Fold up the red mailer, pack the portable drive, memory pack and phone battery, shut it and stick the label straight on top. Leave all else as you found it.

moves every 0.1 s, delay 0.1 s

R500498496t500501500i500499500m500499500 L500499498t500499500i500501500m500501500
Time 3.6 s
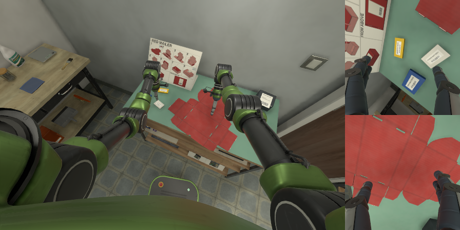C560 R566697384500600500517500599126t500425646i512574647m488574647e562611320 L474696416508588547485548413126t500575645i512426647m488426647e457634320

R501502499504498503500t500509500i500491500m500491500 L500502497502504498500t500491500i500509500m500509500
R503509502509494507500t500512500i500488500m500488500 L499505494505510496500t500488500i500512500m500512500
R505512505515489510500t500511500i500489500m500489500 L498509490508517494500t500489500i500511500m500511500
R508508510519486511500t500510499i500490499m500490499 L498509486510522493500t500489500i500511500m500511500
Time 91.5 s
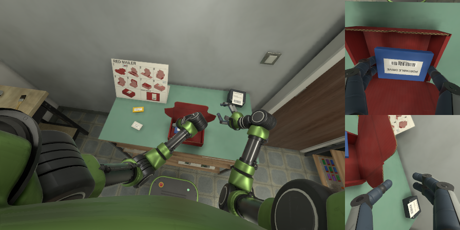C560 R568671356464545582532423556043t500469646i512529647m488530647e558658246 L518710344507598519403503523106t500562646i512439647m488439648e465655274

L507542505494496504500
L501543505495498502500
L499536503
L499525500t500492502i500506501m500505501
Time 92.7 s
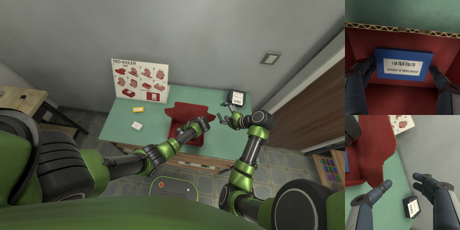C560 R568671356464545582532423556043t500469646i512529647m488530647e558658246 L523731345502599511402500518121t500570646i512431647m488432647e475650282

hold
Lm500499500
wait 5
L498499499
hold
hold
hold
L498479498501500500500
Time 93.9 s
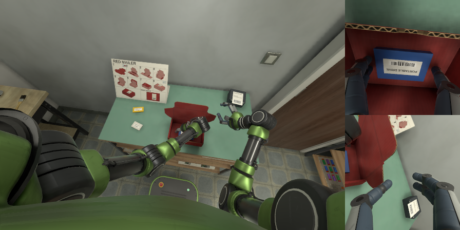C560 R568671356464545582532423556043t500469646i512529647m488530647e558658246 L523731345502599512402500518126t500573646i512428647m488428647e475650282

L498459496503501499500
L497444495505503497500
L493445495507504495500t500497500i500503500m500503500
L478459499t500490500i500510500m500511500
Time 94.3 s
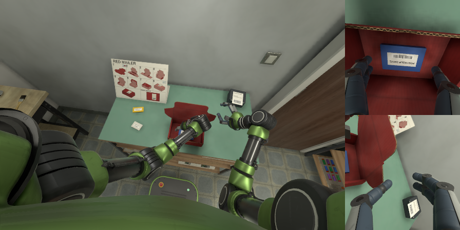C560 R568671356464545582532423556043t500469646i512529647m488530647e558658246 L522720344504599514402501519126t500573646i512428647m488428647e471653278

L460475504t500498500i500501500m500501500
L446489509500498501500t500500499i500500499m500500499
L439495511498495503500t500497499i500503499m500502499
L437497511497494503500t500496499i500504499m500503499
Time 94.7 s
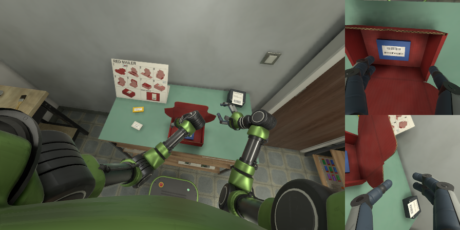C560 R568671356464545582532423556043t500469646i512529647m488530647e558658246 L511709346508598518402503521119t500568646i512432647m488432647e461656273

L436498511497494503500t500496500i500504500m500504500
L436498510498495502500t500498500m500501500
L436498510499496502500t500493501i500505501m500505501
L438499513500496501500t500498500i500502500m500501500
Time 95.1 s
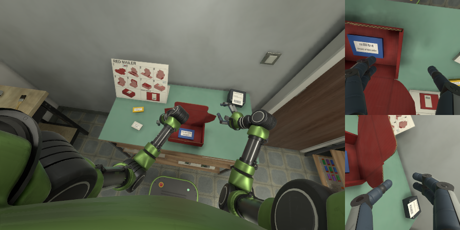C560 R568671356464545582532423556043t500469646i512529647m488530647e558658246 L489708350503599515401501515110t500564645i512437647m488436647e454657269

L440500517500496501500t500494501i500505501m500504501
L445502524500496501500t500503499i500499499m500500499
L449505531499496501500i500499500
L454507539499495501500
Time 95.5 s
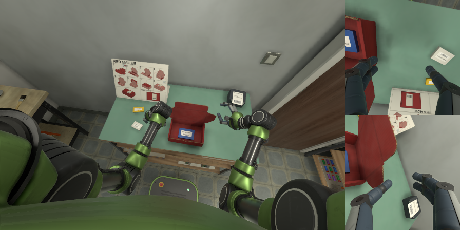C560 R569671356464545582532423556043t500469646i512529647m488530647e558658246 L468709356502599514400501510102t500559646i512441647m488439647e450658267

L457508544500495501500i500499500m500499500
L459509547500494501500
L460509548500494501500
L460509549500494500500
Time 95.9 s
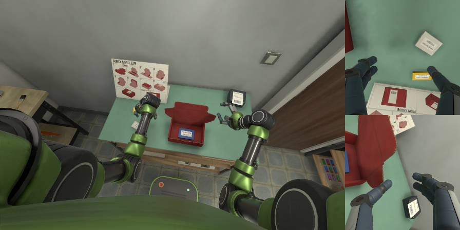C560 R568671356464545582532423556043t500469646i512529647m488530647e558658246 L454711369501599513400501505107t500563645i512439647m488438647e450656278

L460509548500494500500
L459509548500494500500
L462508545500494501500
L473505531
